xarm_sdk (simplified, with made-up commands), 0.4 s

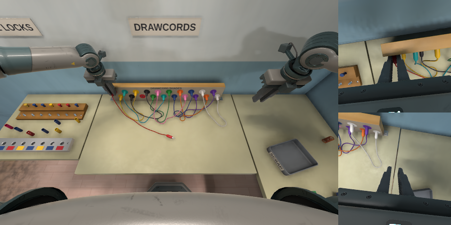R 500 -388 208, 21 0 -98, 0 -100 0, 20. L 637 314 95, 17 0 -99, 0 -100 0, 12. Base. Head 0 56. Camera 120 -1 665, 56 0 -83, 0 -100 0
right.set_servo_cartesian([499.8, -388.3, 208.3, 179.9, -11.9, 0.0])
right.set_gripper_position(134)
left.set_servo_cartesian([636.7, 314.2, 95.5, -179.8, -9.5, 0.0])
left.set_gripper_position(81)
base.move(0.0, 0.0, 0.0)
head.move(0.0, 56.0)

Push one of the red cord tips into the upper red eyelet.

right.set_servo_cartesian([502.7, -388.1, 207.0, 179.8, -11.8, 0.0])
left.set_servo_cartesian([641.1, 314.4, 95.4, -179.9, -11.6, -0.1])
left.set_gripper_position(1)
base.move(0.3, 0.0, 0.0)
